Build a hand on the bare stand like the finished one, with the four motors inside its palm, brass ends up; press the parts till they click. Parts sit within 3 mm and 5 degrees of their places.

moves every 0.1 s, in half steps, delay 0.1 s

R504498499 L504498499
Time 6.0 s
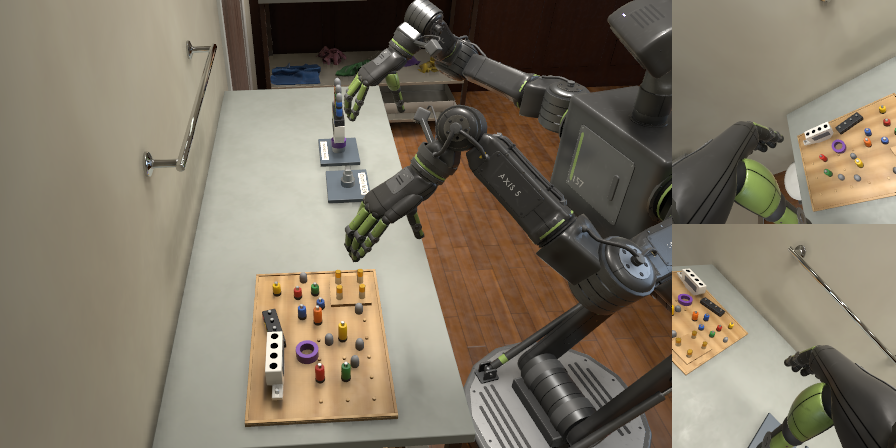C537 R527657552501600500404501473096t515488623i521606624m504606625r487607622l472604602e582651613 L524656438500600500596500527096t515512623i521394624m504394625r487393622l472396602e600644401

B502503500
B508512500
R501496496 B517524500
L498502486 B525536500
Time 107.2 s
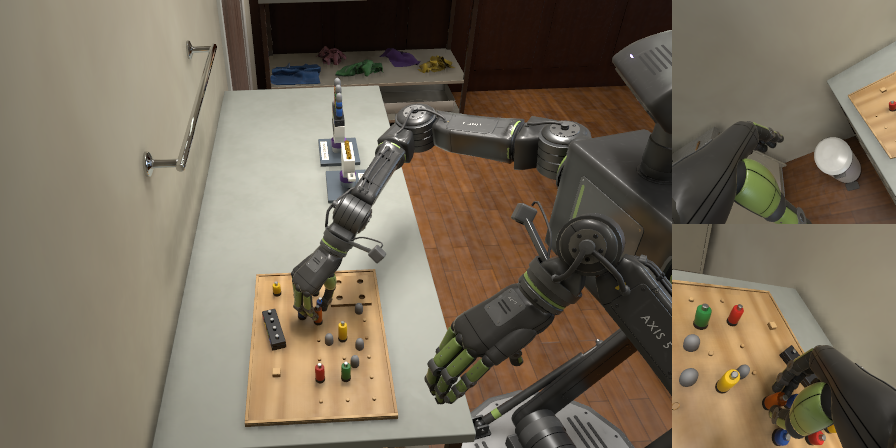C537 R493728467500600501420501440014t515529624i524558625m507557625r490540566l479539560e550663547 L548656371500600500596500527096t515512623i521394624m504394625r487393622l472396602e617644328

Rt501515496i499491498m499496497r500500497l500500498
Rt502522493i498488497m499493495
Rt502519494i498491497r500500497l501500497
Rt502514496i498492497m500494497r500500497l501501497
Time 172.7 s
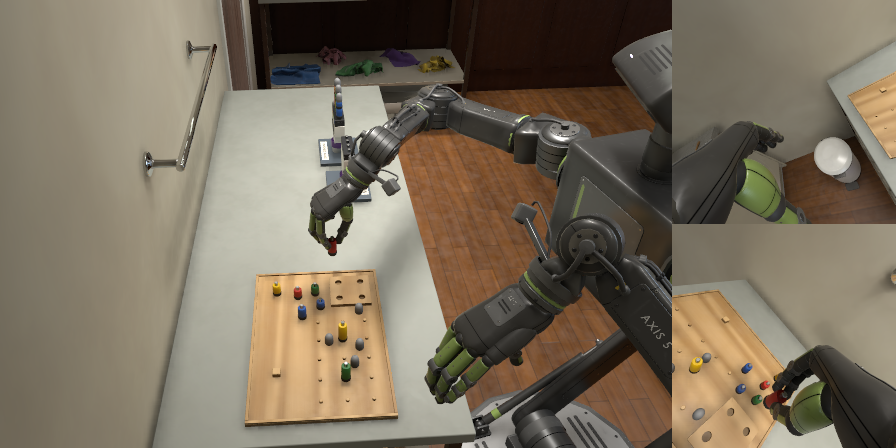C537 R502697491499600501406500467010t515533624i524558626m506557625r490543556l478542551e565659565 L548656371500600500596500527096t515512623i521394624m504394625r487393622l472396602e617644328

R515474608500504500500
R516476610500504500500
R514478610500504500500
R513478608502504500500
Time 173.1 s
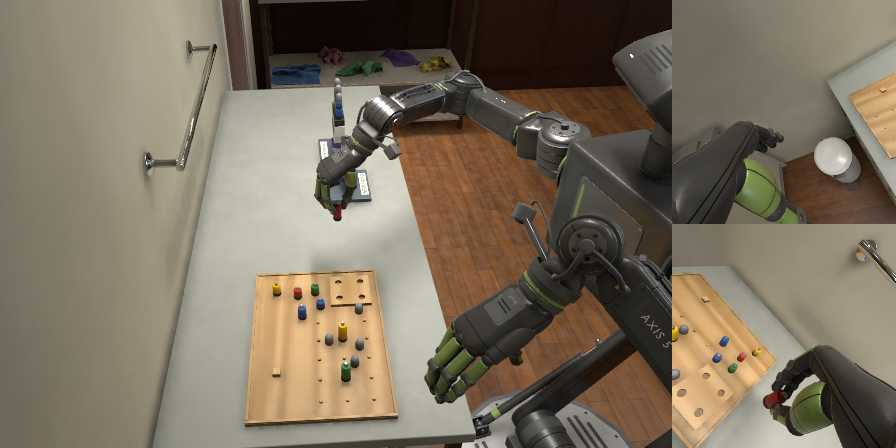C537 R504692515500600500405500469010t515533624i525558626m506557625r490543556l478542551e581656576 L548656371501600500596500527096t515512623i521394624m504394625r487393622l472396602e617644328

R513480608502504500500
R516480610500504500500
R516482610500504500500
R516482610500504500500e549496514
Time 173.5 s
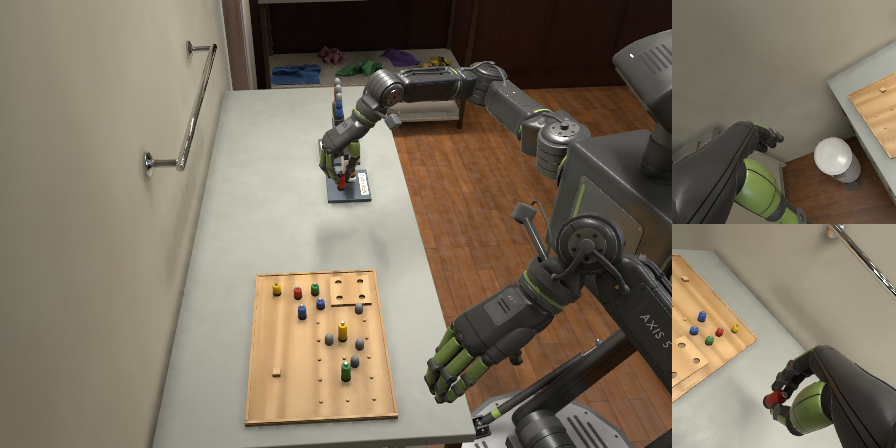C537 R507687541500600500404500473010t515533624i525558626m506557625r490543556l478542551e599653583 L548656371501600500596499527096t515512623i521394624m504394625r487393622l472396602e617644328

R516484610500506500500t503515495e542502510
R514488610
R514492610502504500500
R516494610502504500500t502516495i497490496m499493497
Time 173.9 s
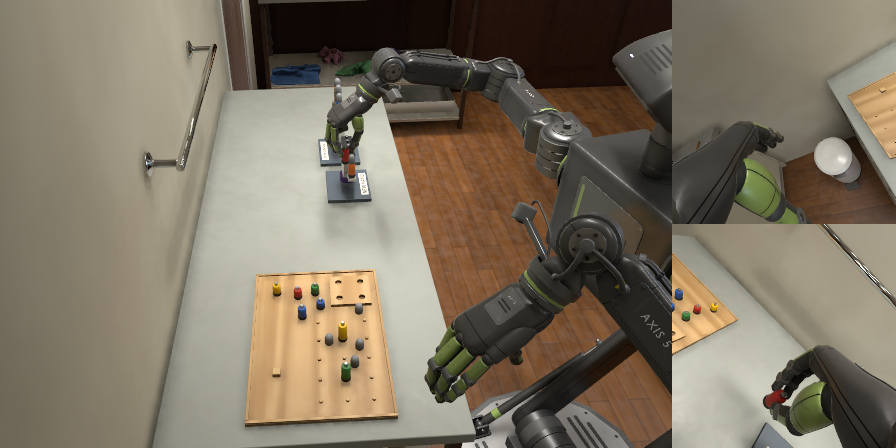C537 R509685562500600500403500475010t515533624i525558626m506557625r490543556l478542551e605653584 L548656372500600500596500527096t515512623i521394624m504394625r487393622l472396602e617644328

R515500606502504500500t502518494i497489496m499492497
R512508596500504500500t503520493i497488495m499491496
R508522564t503521492i497487495
R506530531
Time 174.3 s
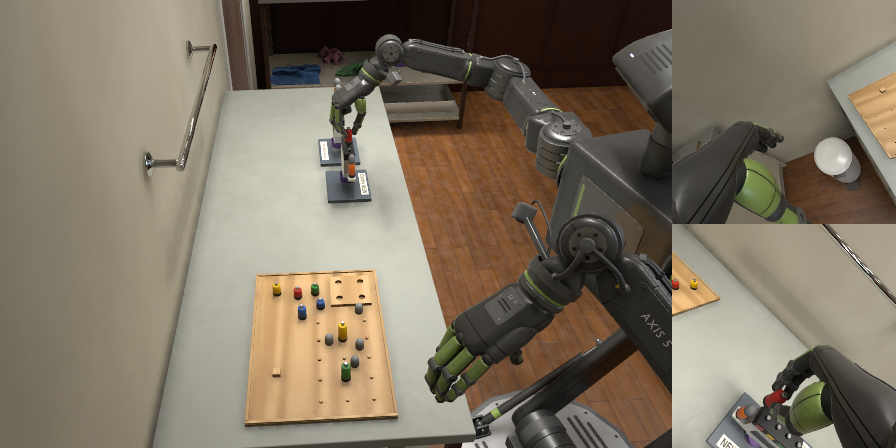C537 R512686585500600500402500478009t515533624i524558626m506556625r490543556l478542551e608652585 L548656372500600500596500527096t515512623i521394624m504394625r487393622l472396602e617644328

R503520512502502500500
hold
hold
hold
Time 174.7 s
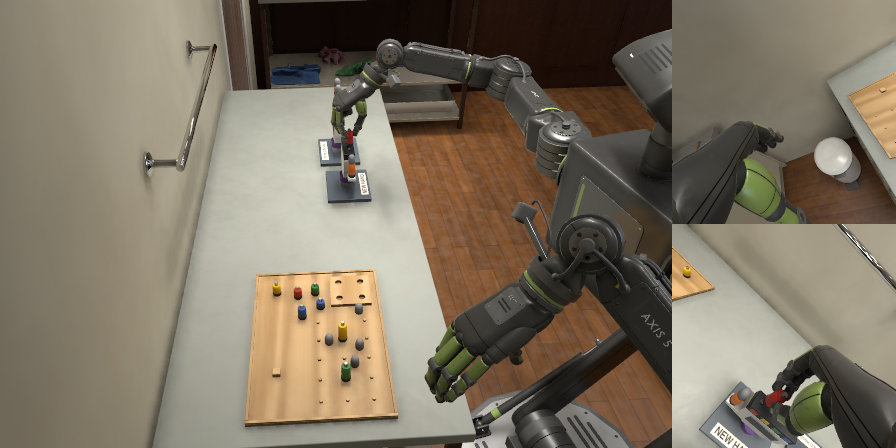C537 R513690590500600500402500479009t516533624i524558626m505556625r490543556l478542551e609652585 L548656371500600500596500527096t515512623i521394624m504394625r487393622l472396602e617644328

hold
hold
R500496494
R500496492
hold
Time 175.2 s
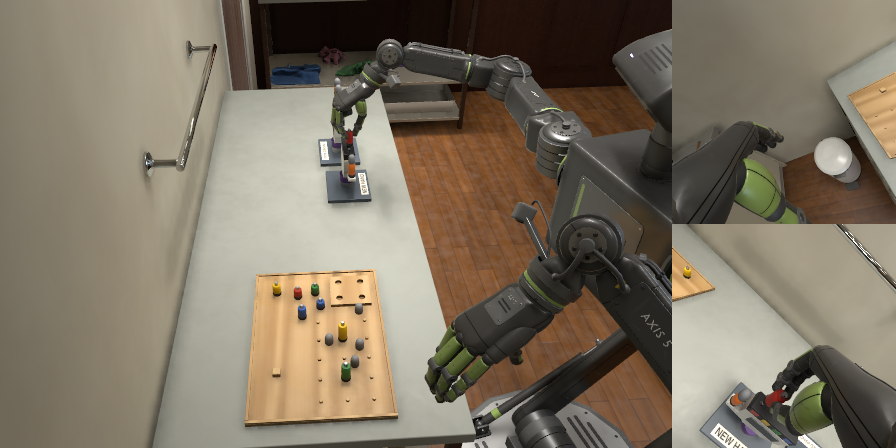C537 R512690589500600500402500479009t516533624i524558626m505556625r490543556l478542551e609652585 L548656372500600500596500527096t515512623i521394624m504394625r487393622l472396602e617644328

hold
hold
R502504500499500502500
R502510501497500505500t502521493i497486495
R502510501
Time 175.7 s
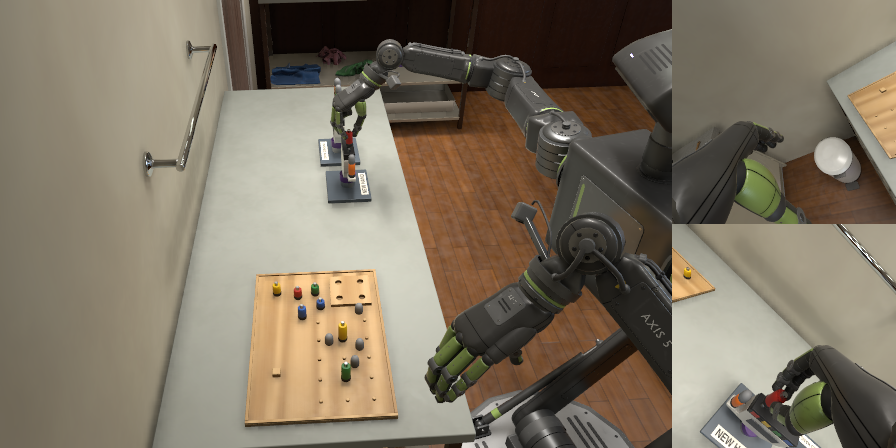C537 R512691589500600500402500479009t516533624i524558626m505556625r490543556l478542551e609652585 L548656371500600500596500527096t515512623i521394624m504394625r487393622l472396602e617644328

R502508500
R501506498
R501508498
R501508498
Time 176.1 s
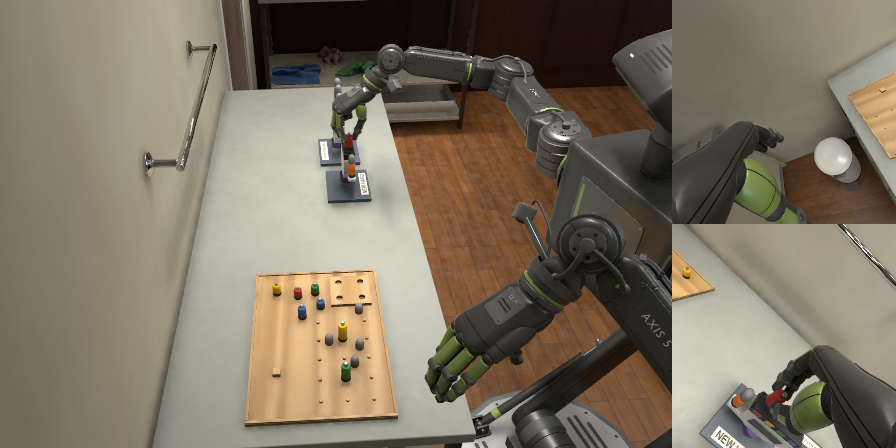C537 R512693589498600499402498479009t515533624i524558626m505556625r490543556l478542551e610652585 L548656372500600500596500527096t515512623i521394624m504394625r487393622l472396602e617644328

R502508500
hold
hold
hold
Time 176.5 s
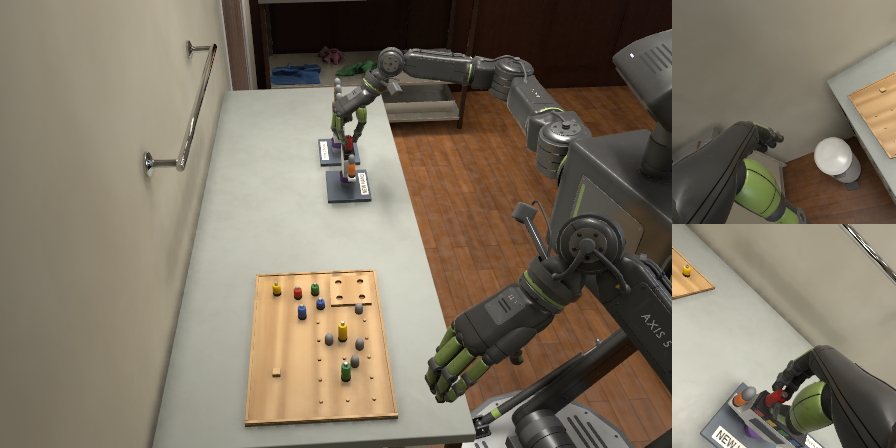C537 R512695590498600499402498479009t515533624i524558626m505556625r490543556l478542551e610652585 L548656371500600500596500527096t515512623i521394624m504394625r487393622l472396602e617644328

R502506500t502525490i497484493m500490495
R502514501t502526490
R503518503
R503524503
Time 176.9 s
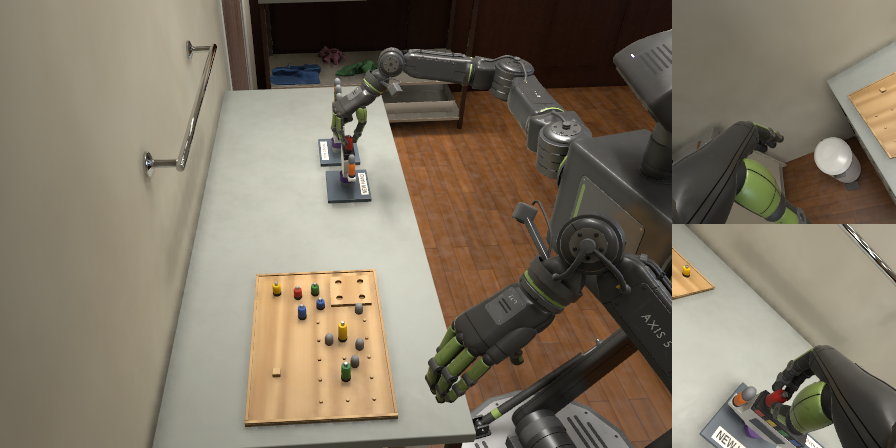C537 R512695590497600498402497480008t515533624i524558626m505556625r490543556l478542551e610652585 L548656371500600500596500527096t515512623i521394624m504394625r487393622l472396602e617644328

R503530503
R503532505t503526489i497486494m500489494
R503534505
R501532506
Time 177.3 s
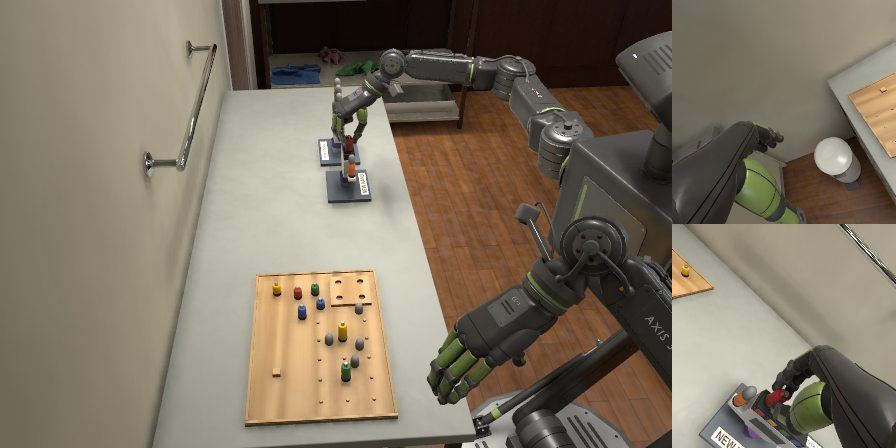C537 R513695590496600499402496480008t515534624i524558625m506556625r490543556l478542551e611652585 L549656371500600500596500527096t515512623i521394624m504394625r487393622l472396602e617644328

R500524502
R500514500
R500508498
R500502498
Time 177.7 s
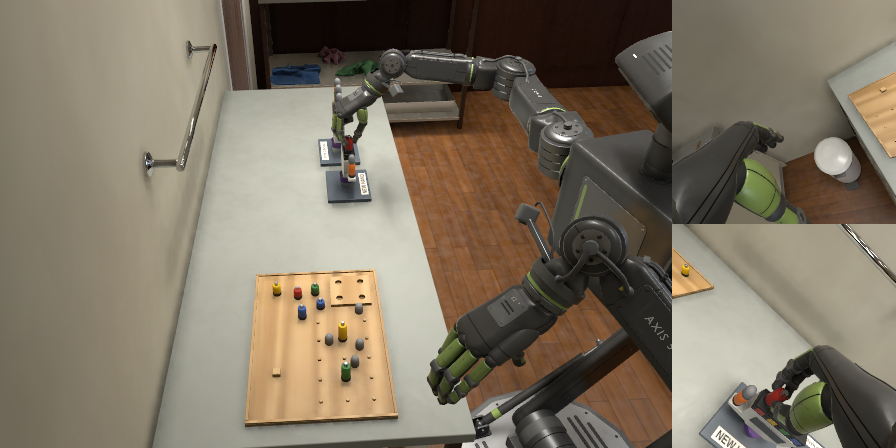C537 R513695590497600499402496480008t516535623i525559625m506556625r490543556l478542551e611652585 L549656371500600500596500527096t515512623i521394624m504394625r487393622l472396602e617644328

R500502498
R500502498
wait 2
R499496496
R499492496
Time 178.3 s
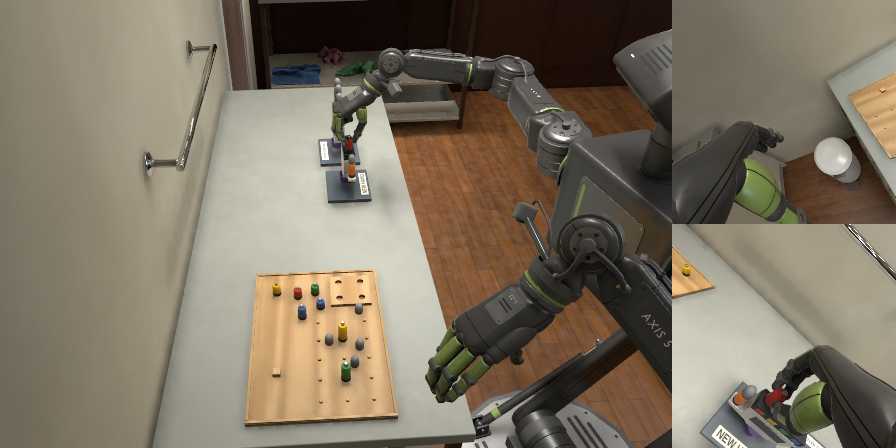C537 R513695590498600499402498480008t516534623i525559625m506556625r490543556l478542551e610652585 L548656371500600500596500527096t515512623i521394624m504394625r487393622l472396602e617644328

Rt502522492i496486496m499489495
Rt502524491i496486495m499488494
Rt503525490i496485495
Rt503526489i497485494
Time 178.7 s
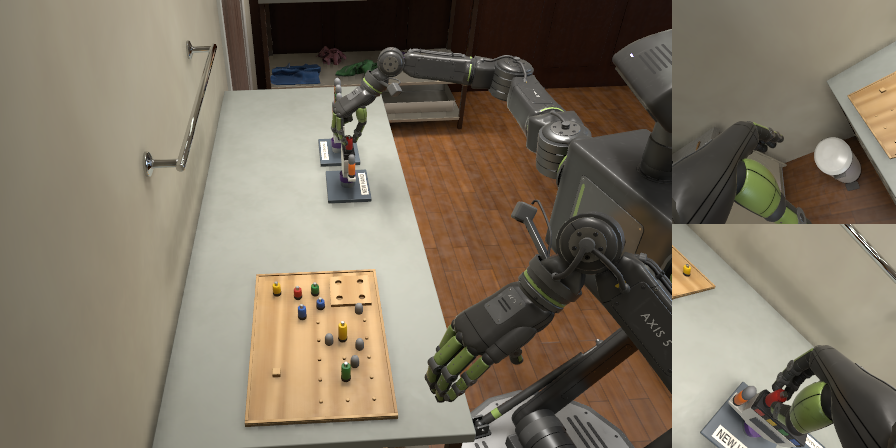C537 R513695590498600499402498479008t515534624i524558626m505556625r490543556l478542551e610652585 L548656372500600500596500527096t515512623i521394624m504394625r487393622l472396602e617644328

Rt502520493i498489496m500492496
Rt501507498i499496499m500497499
Rt500499500i500501500m500501500
Rt500497500i500504500m500503500
Rt500496500i500505500m500505500
R501496498t500491499i500512499m500514499r500498504l500499504
Rt500491500i500508500m501511500r500499504l500499503
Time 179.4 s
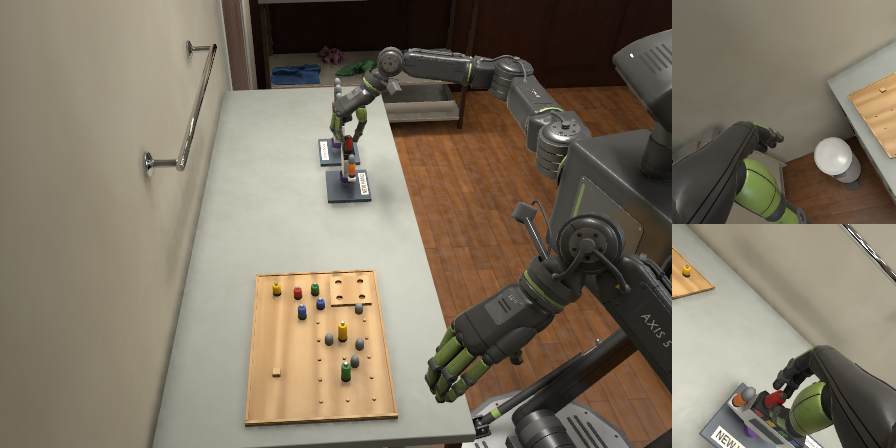C537 R512694590498600499402498479017t515529624i524563626m505560625r490543556l478542551e610652585 L548656371500600500596500527096t515512623i521394624m504394625r487393622l472396602e617644328

Rt500496500r500498507l501498506
Rt500501501l500499503
Ri500499499r500500504l500500503
Rr500500502l500500502
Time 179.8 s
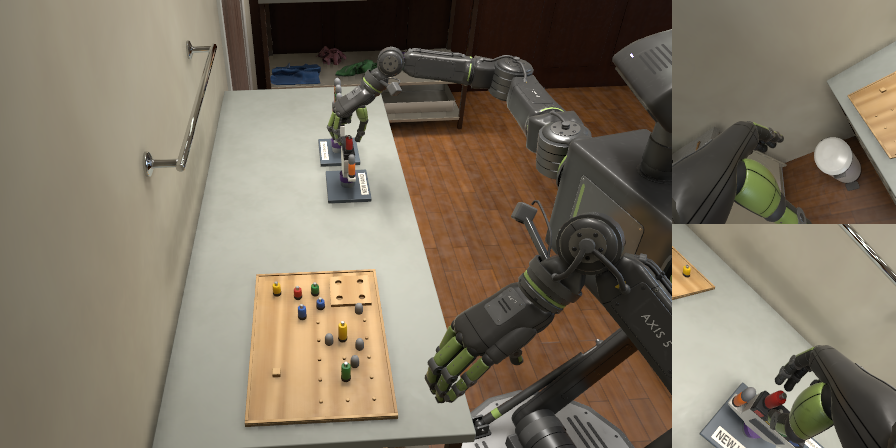C537 R512694589498600499402498479031t515524624i524570626m506569625r490540563l478540557e610652585 L548656371500600500596500527096t515512623i521394624m504394625r487393622l472396602e617644328

Rr500500502
Rr500500502
Rr500500502l501500501
hold
R501490498
R501476496
R500468477500494500500
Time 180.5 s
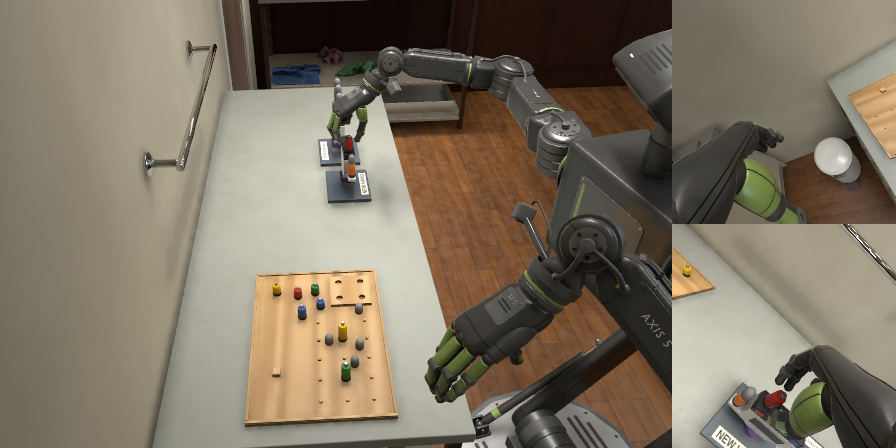C537 R512694590498600499402498479029t515525625i524569625m506569625r490541566l479540559e610652585 L548656372500600500596500527096t515512623i521394624m504394625r487393622l472396602e617644328

R499468449500486500500
R496476420502480500500t500499500i500501501e492506500
R496486402502476500500e485508500
R495496392500472500500
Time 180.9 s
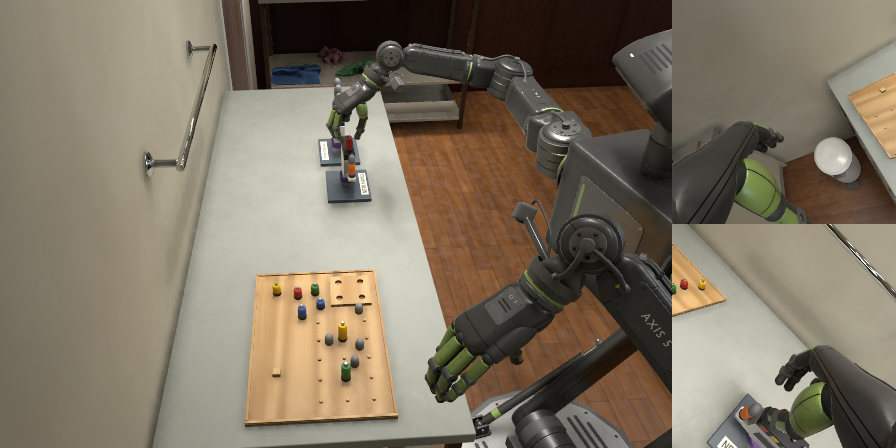C537 R512688580498600499404498471029t515525625i524569625m506569625r490541566l479540559e609652585 L548656372500600500596500527096t515512623i521394624m504394625r487393622l472396602e617644328

R495502390500472500500
R495506390500472500500
R497508389500472498500
R497510391500472498500
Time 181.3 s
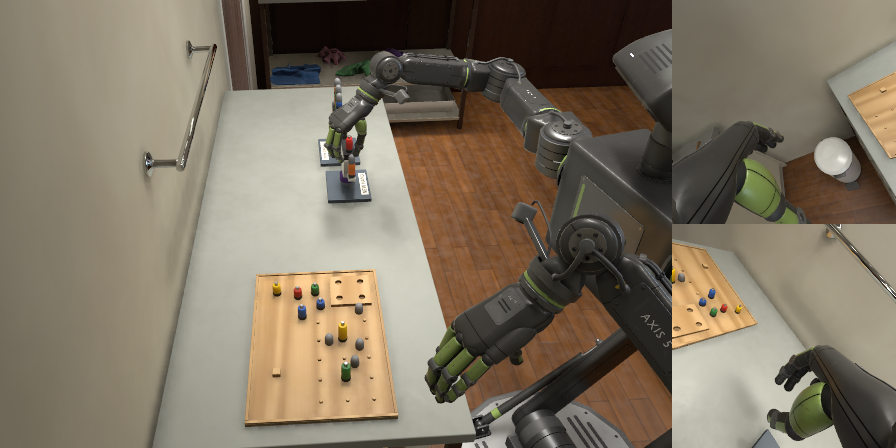C537 R511689557499600499412499452031t515524625i524570626m506569625r490541566l479540559e604653584 L548656371501600500596500527096t515512623i521394624m504394625r487393622l472396602e617644328

R495510392500472500500
R495512390500472500500
R497514389500472500500
R497514391500472500500
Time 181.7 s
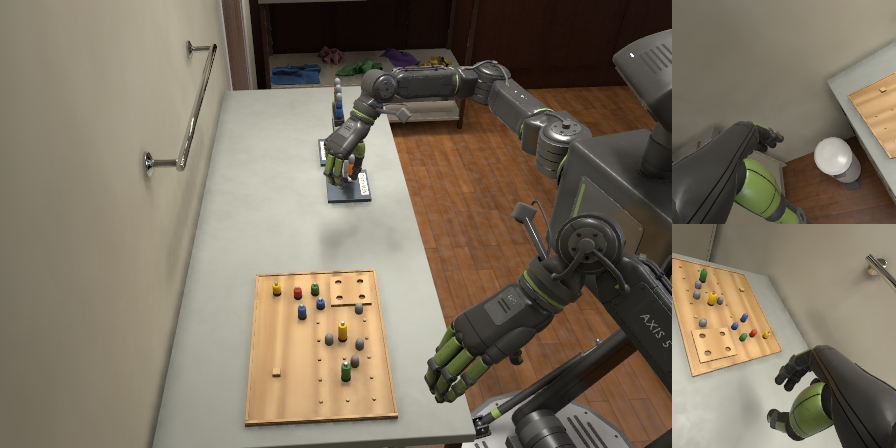C537 R510692534500600500424500435031t515524625i524570626m506569625r490541566l479540559e594654582 L548656371501600500596500527096t515512623i521394624m504394625r487393622l472396602e617644328

R496516394500472500500
R496518394500472500500
R496518394500474502500
R497520393500474502500e429508458
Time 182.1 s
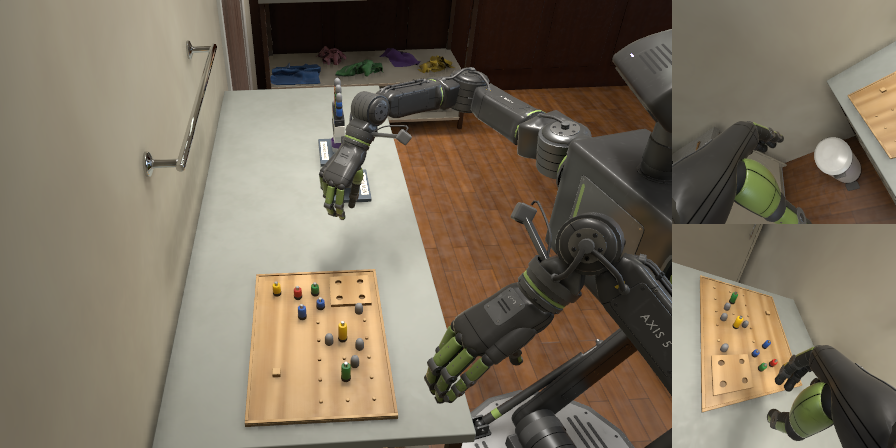C537 R509696511500600500440500420031t515524625i524570626m506569625r490541566l479540559e581656576 L548656371501600500596500527096t515512623i521394624m504394625r487393622l472396602e617644328

R497522393500472500500e427506450
R496522394500472500500e428508444
R496524396500474500500
R496528396500474502500
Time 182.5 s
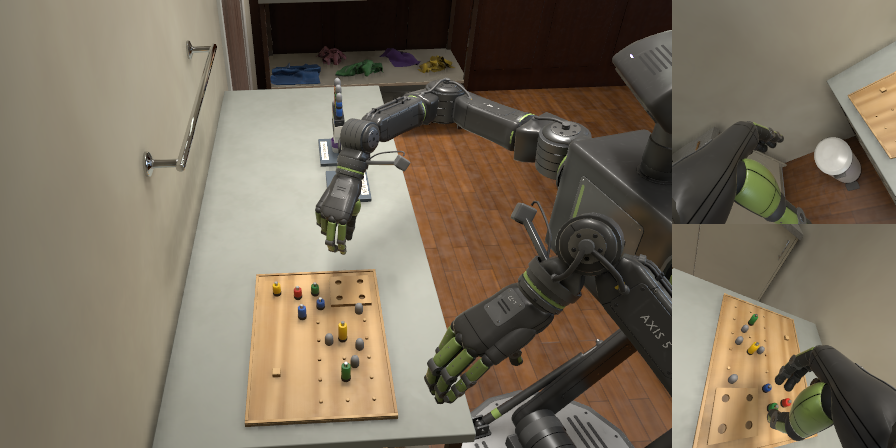C537 R508701487500600500457501410031t515524625i524570626m506569625r490541566l479540559e566658566 L548656371501600500596500527096t515512623i521394624m504394625r487393622l472396602e617644328

R498532397500474502500
R498536402500474500500
R497540408500476500500
R499544430500482500500e467520442
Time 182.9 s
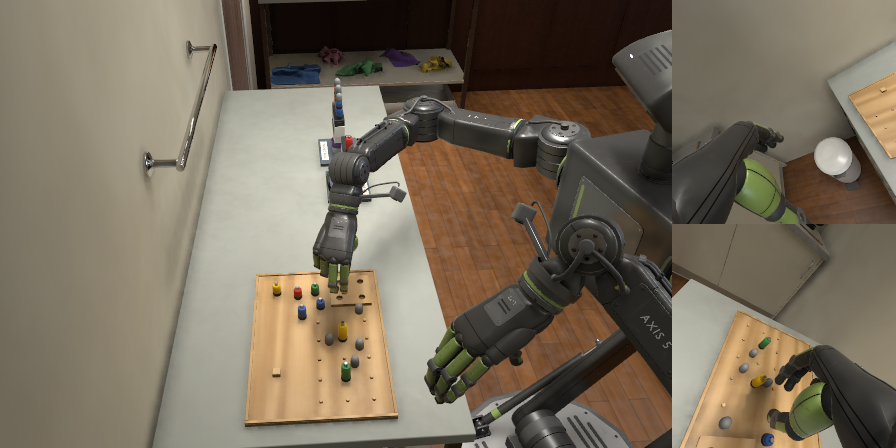C537 R507708465500600501476501403031t515524625i524570626m506569625r490541566l479540559e553662551 L548656371500600500596500527096t515512623i521394624m504394625r487393622l472396602e617644328

R500542461500490502500e483514467
R500530485
R501514498
R500500502498500500500
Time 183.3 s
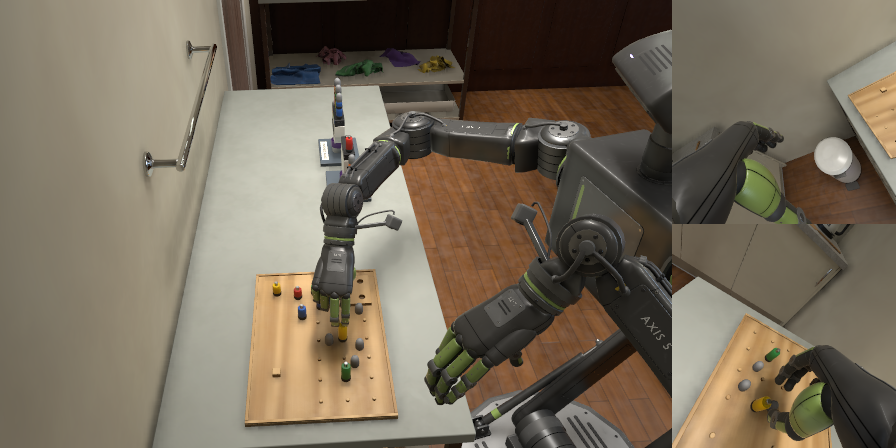C537 R506717455500600502484502401031t515524625i524570626m506569625r490541566l479540559e548666542 L548656371500600500596500527096t515512623i521394624m504394625r487393622l472396602e617644328

hold
hold
R502510501498500500500
R504522501
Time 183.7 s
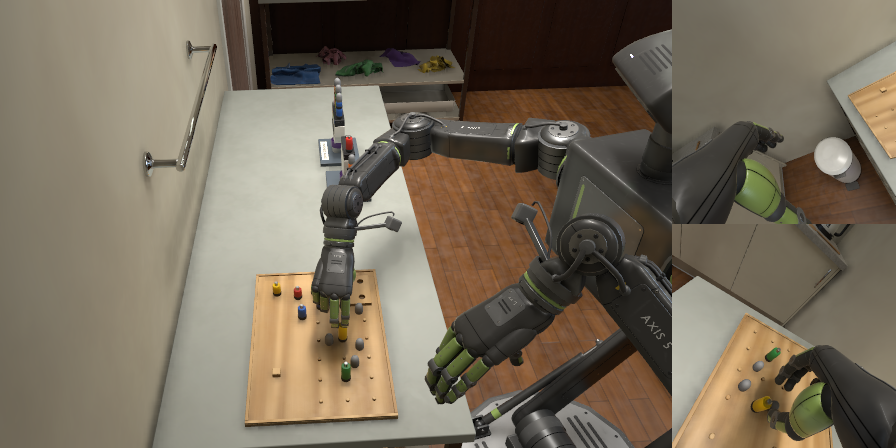C537 R506718455500600501484501401031t515524625i524570626m506569625r490541566l479540559e548667542 L548656371500600500596500527096t515512623i521394624m504394625r487393622l472396602e617644328

R502530501498500500500
R502530500
R502526500
R502520500
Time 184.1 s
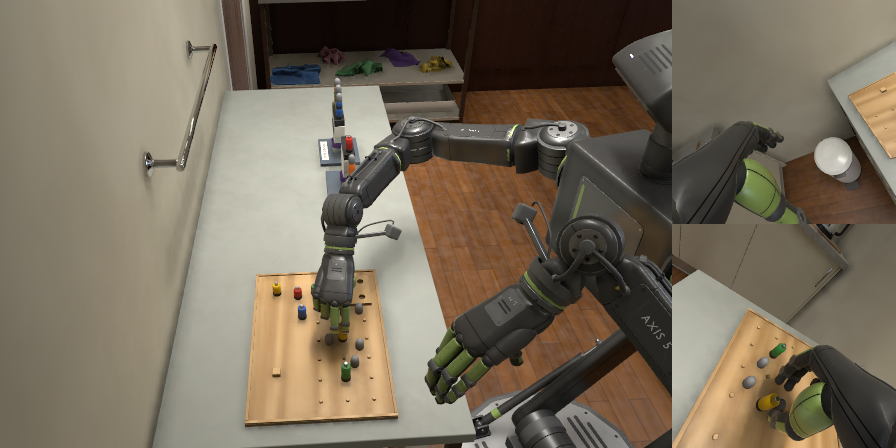C537 R506724455500600500484500401031t515524625i524570626m506569625r490541566l479540559e549669542 L548656371501600500596500527096t515512623i521394624m504394625r487393622l472396602e617644328

R502512501
R502506501
hold
hold
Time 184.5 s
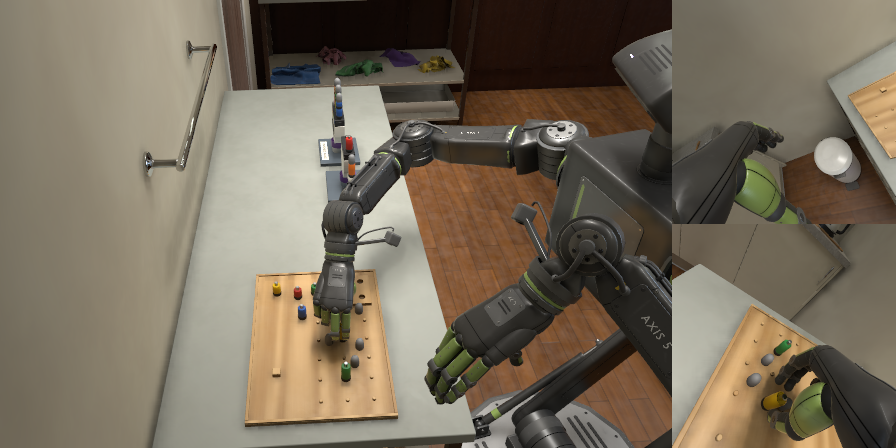C537 R507727455500600500485500401031t515524625i524570626m506569625r490541566l479540559e549671542 L548656371500600500596500527096t515512623i521394624m504394625r487393622l472396602e617644328

Rt500507500i500493500m500495500
hold
Rt500507500i500493500m500495500
Rt500506499i499493499m500495500
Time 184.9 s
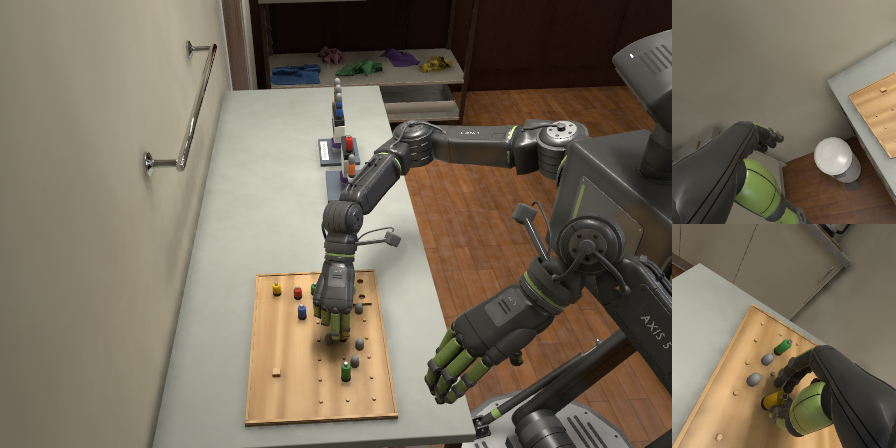C537 R507727455500600500484500401020t515530625i524564626m506565625r490541566l479540559e549671542 L548656371500600500596500527096t515512623i521394624m504394625r487393622l472396602e617644328

Rt500506499i500493499m500495500
Rt500505500i500493500m500495500
Rt501500500i500499500m500495500
Rt501505498i499498499m500498499
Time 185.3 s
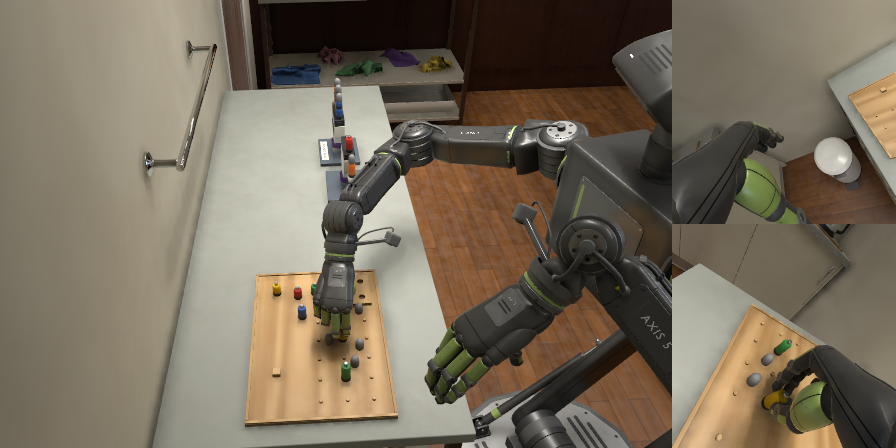C537 R507727455500600500484500401012t515532625i525558626m506561626r490541566l479540559e549671542 L548656371500600500596500527096t515512623i521394624m504394625r487393622l472396602e617644328

Rt502514495i498495497m500495497r500500497l500500499
Rt502521492i498491496m500494496l500500497
Rt501515495i498492497m500494497r500500497
Rr500500497
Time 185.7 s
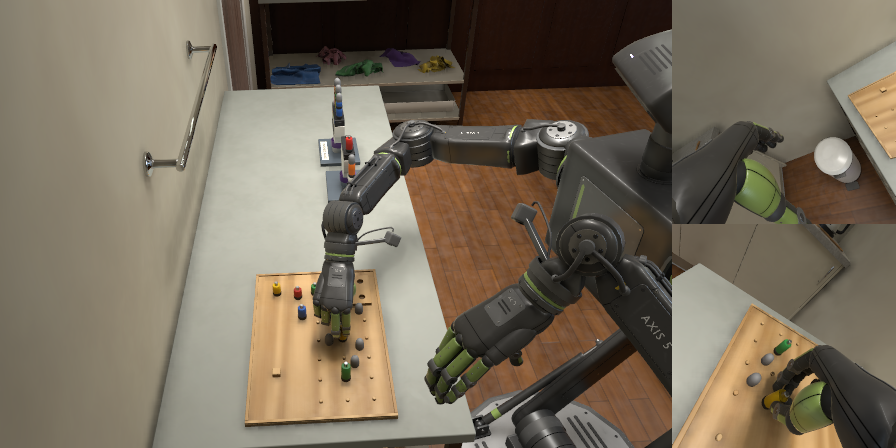C537 R507727455500600500484500401010t515534624i524559625m507560625r490541564l479540557e549671542 L548656371501600500596500527096t515512623i521394624m504394625r487393622l472396602e617644328

Rr500500497l501501498
Rl501501498
Rr500500497l501501498
Rm499493497l500500498
hold
R503498503t501515495i499491497r500501497l500500498
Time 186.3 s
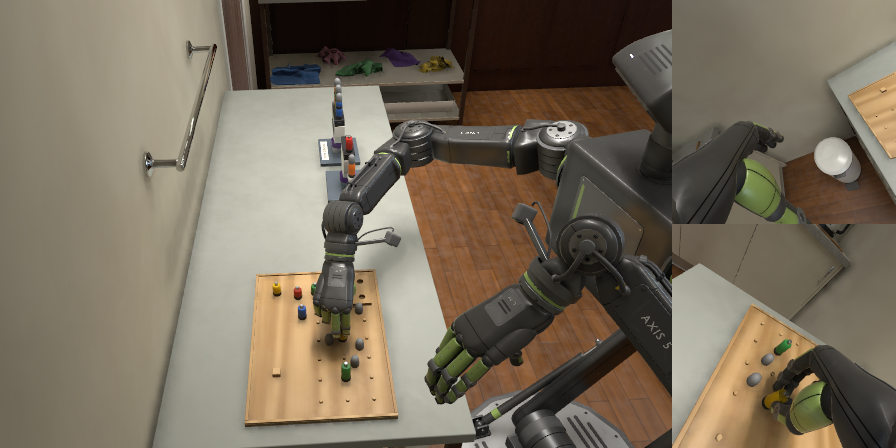C537 R507727455500600500484500401010t515534624i523559625m506560625r490540559l479541553e549671542 L548656371500600500596500527096t515512623i521394624m504394625r487393622l472396602e617644328

R503500503t501516495
Rl500501498
Rr499501499
Rt501514496i498493498
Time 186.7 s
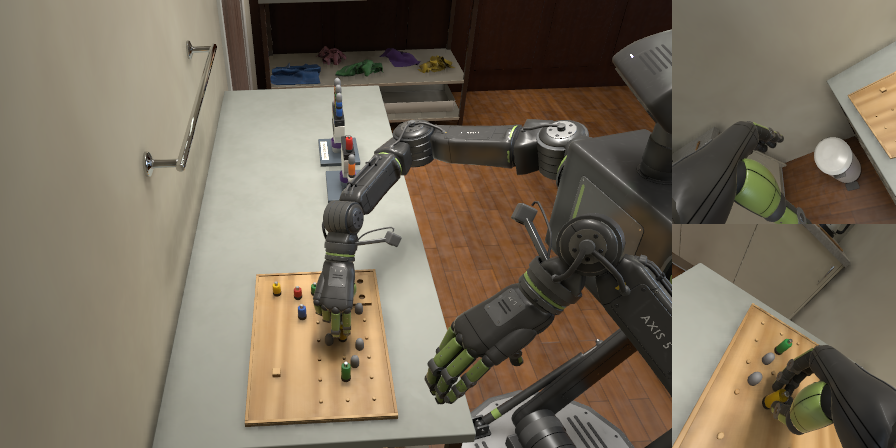C537 R507727455500600500484500401010t515534624i524558625m506560625r490541557l478541551e549671542 L548656371500600500596500527096t515512623i521394624m504394625r487393622l472396602e617644328

hold
R501490504
R501474506
R504458522500506500500
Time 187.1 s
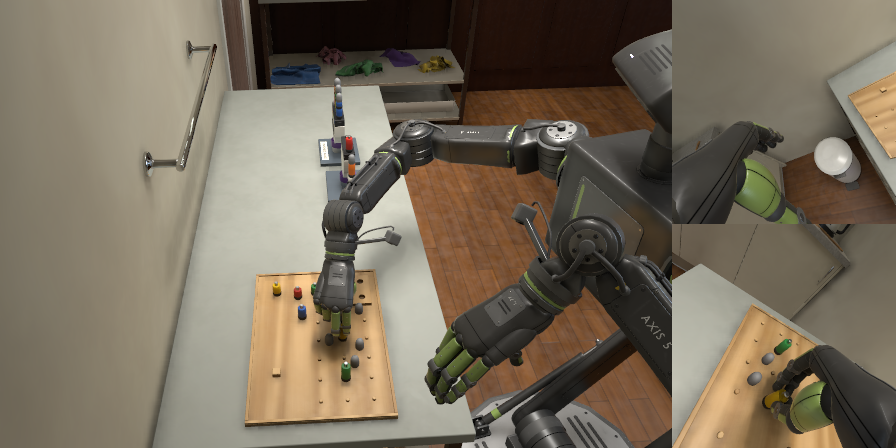C537 R507726456500600500484500401010t515534624i524559626m506560625r490542556l478541551e549671542 L548656371501600500596499527096t515512623i521394624m504394625r487393622l472396602e617644328

R506446546500514500500
R506440571498522500500
R506440589498526500500e547464573
R506442597500528500500t501515495i498491497r500501499
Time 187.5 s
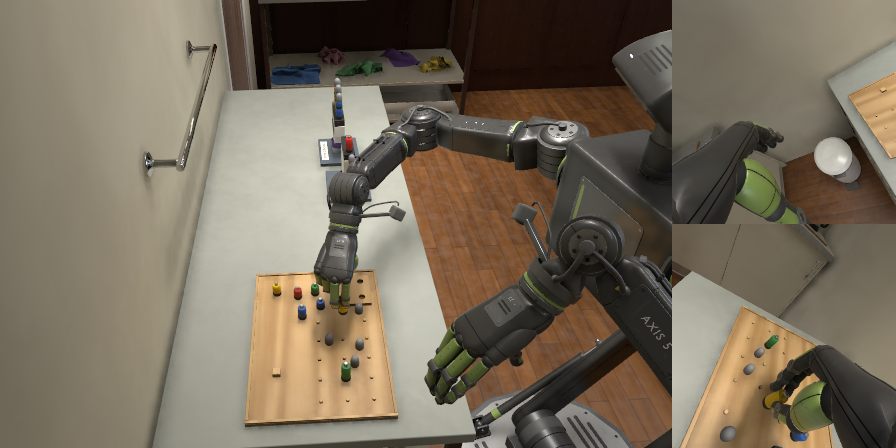C537 R507715467499600499473499404010t515534624i524559626m506560625r490542556l478541551e554666551 L548656371500600500596499527096t515512623i521394624m504394625r487393622l472396602e617644328

R507444599500530500500t501517494m500492497
R507448601500530500500t502519493i498489496
R505450602500532500500t502520492m500491496
R507452601500532500500t502517494i498491497m500492497
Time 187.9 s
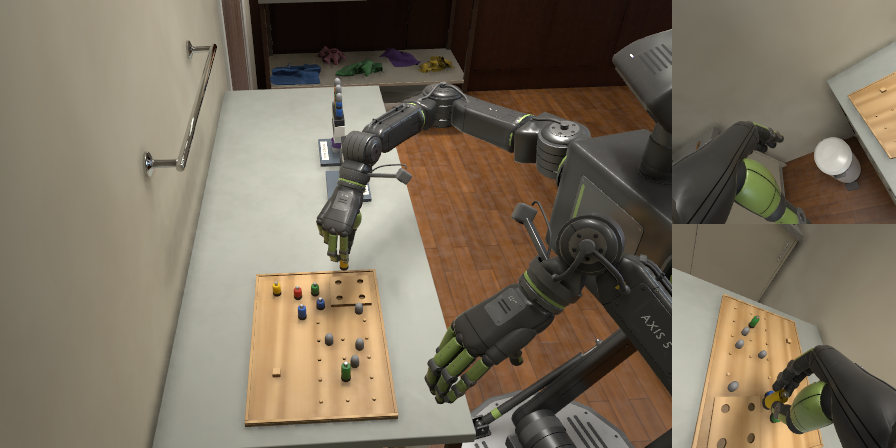C537 R508704489498600499452498412010t514534624i524558625m506560625r490543556l478542551e566659566 L548656371500600500596500527096t515512623i521394624m504394625r487393622l472396602e617644328

R508454603498530500500t502514495i498492497m500493497
R508456603500530500500
R508456603500532500500
R506458604500532500500
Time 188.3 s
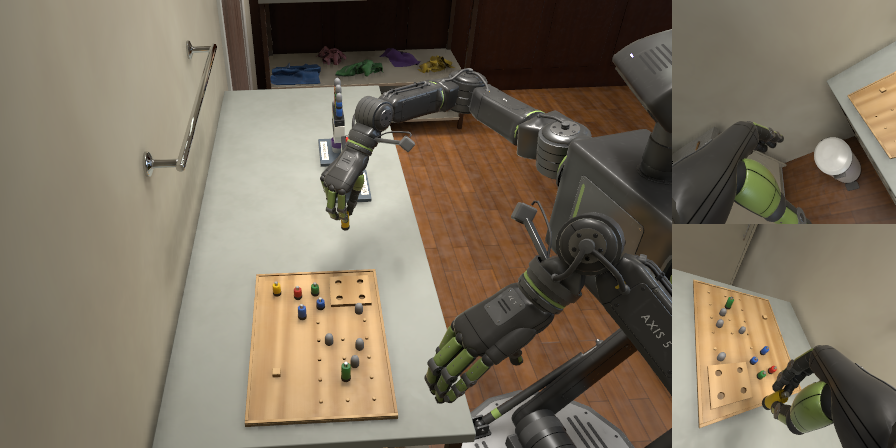C537 R509694511498600499433498426010t514534624i524558625m506560625r490543556l478542551e582656576 L548656371500600500596500527096t515512623i521394624m504394625r487393622l472396602e617644328

R506460606500532500500
R508460605500532500500
R508460605500532502500
R506462606500532502500
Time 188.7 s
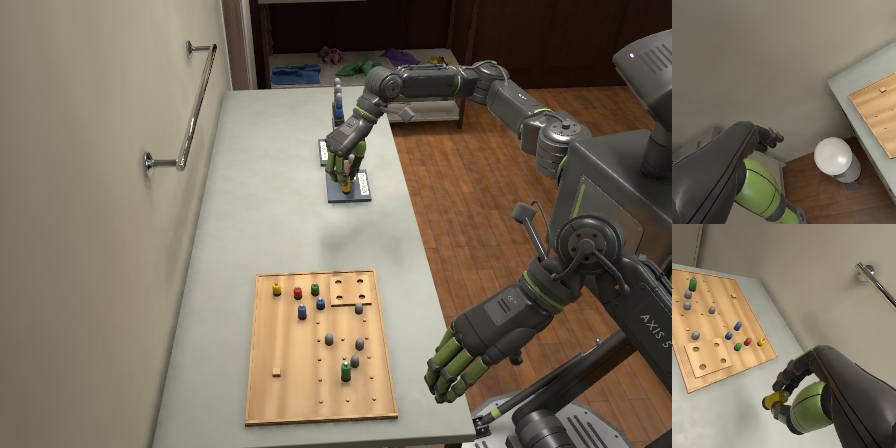C537 R510686534497600499417497444010t514534624i524558625m506560625r490543556l478542551e595653582 L548656371501600500596499527096t515512623i521394624m504394625r487393622l472396602e617644328

R506466606500532500500e540502510
R508468605500532500500e531506509
R507470608502532501500
R507472608502534501500
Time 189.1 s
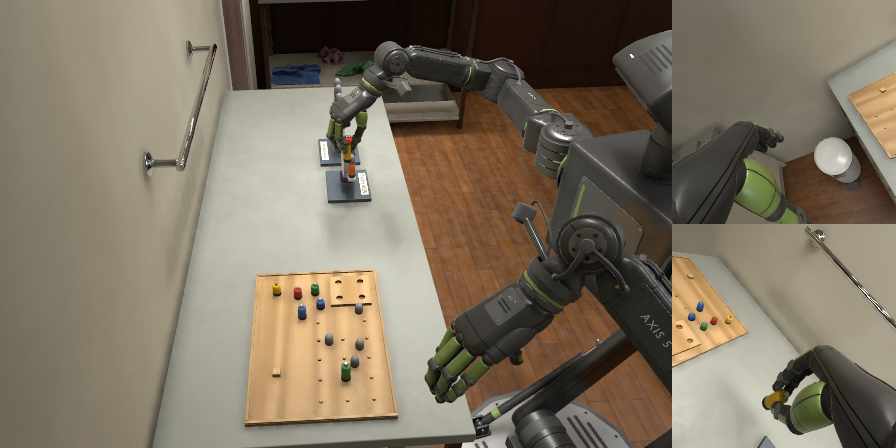C537 R511679557496600499406496465010t514534624i524558625m506560625r490543556l478542551e604653584 L548656372500600500596500527096t515512623i521394624m504394625r487393622l472396602e617644328

R507478608500534500500
R507484608500534500500t502515495
R507492610502534501500
R506514597502530501500t502516495i499491497
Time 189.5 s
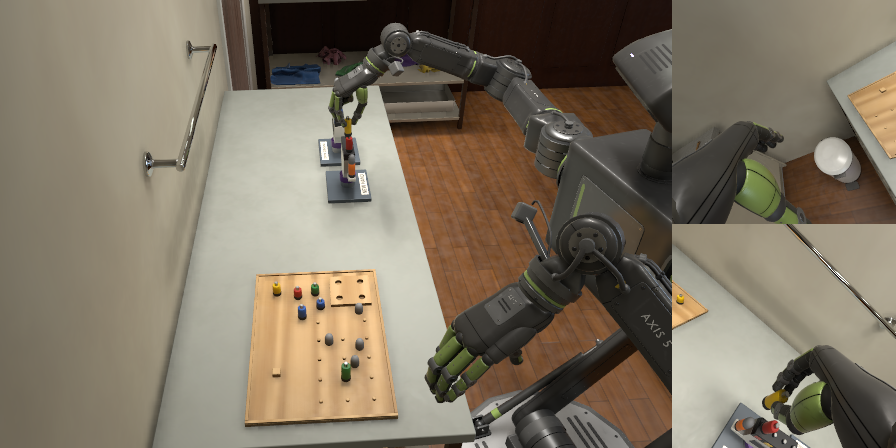C537 R512675581496600500401496490010t514534624i524558625m506560625r490543556l478542551e608653585 L548656372500600500596500527096t515512623i521394624m504394625r487393622l472396602e617644328

R504544573500522502500t502514495i499492497
R503560545500514502500t502516495i498491497
R503556518t502514495i498493497
R502540501502502500500
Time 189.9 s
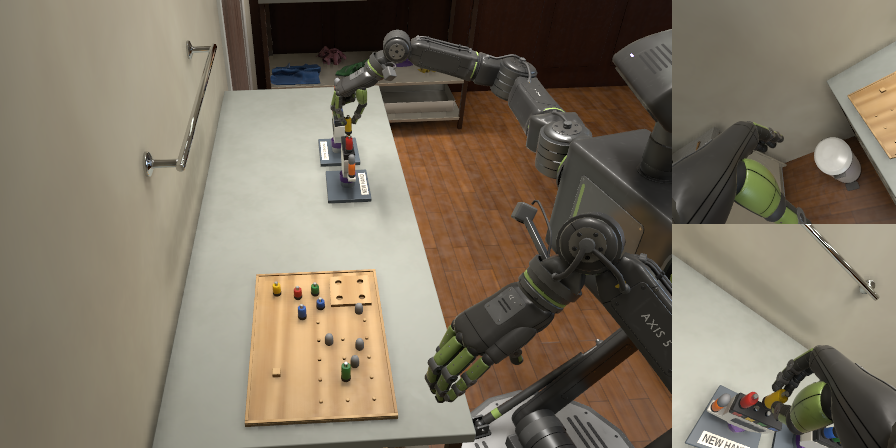C537 R512685595495600501400495505010t514534624i524558625m506560625r490543556l478542551e612652585 L548656372500600500596500527096t515512623i521394624m504394625r487393622l472396602e617644328

Re504508501
hold
hold
hold
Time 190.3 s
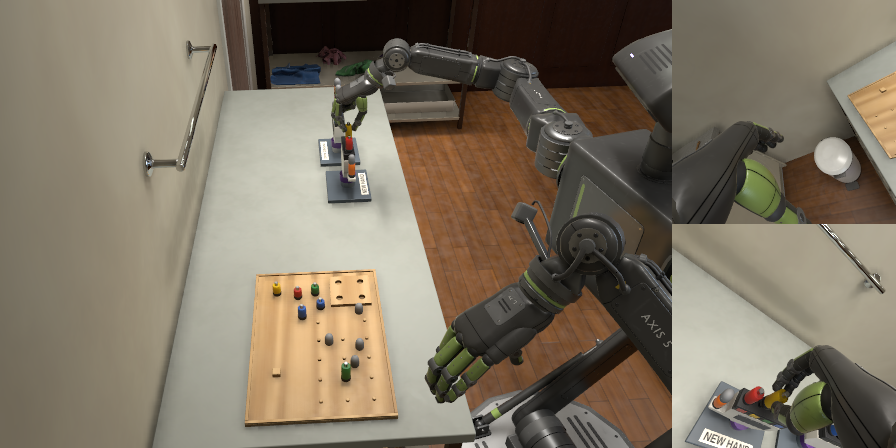C537 R513689595495600502400495505010t514534624i524558625m506560625r490543556l478542551e613653585 L548656371500600500596500527096t515512623i521394624m504394625r487393622l472396602e617644328

R500498498
hold
R501504498
R501510498502500501500
R502512500
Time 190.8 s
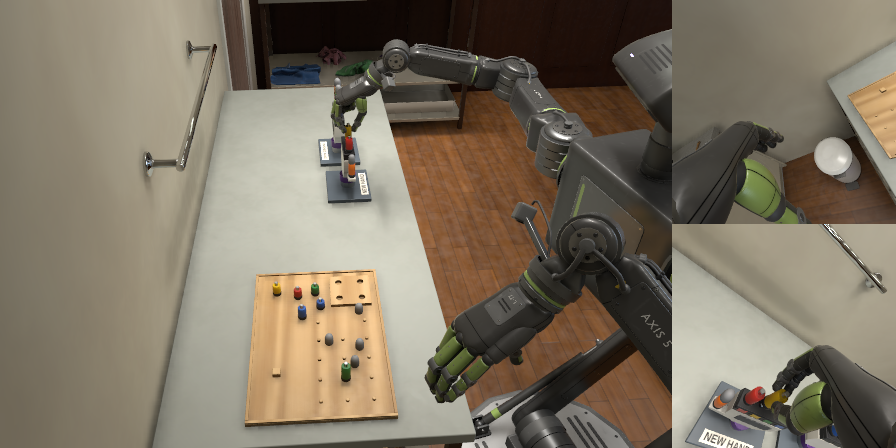C537 R512690595495600502400495505010t514534624i524558625m506560625r490543556l478542551e613653585 L548656371500600500596500527096t515512623i521394624m504394625r487393622l472396602e617644328

R502508500
R501506498
R501508498
R501508498
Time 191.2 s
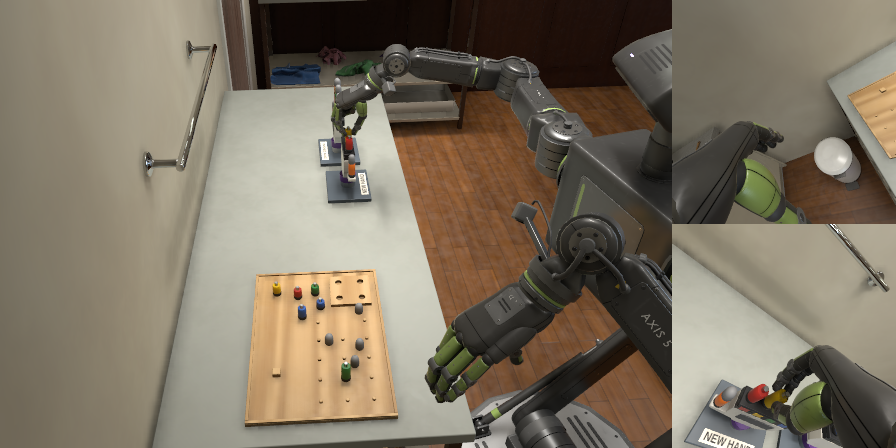C537 R512692595495600503400495505010t514534624i524558625m506560625r490543556l478542551e614653585 L548656372500600500596500527096t515512623i521394624m504394625r487393622l472396602e617644328

R500508498
hold
R502502500t503515495i498492497
Rt503517494i498491497m499492496
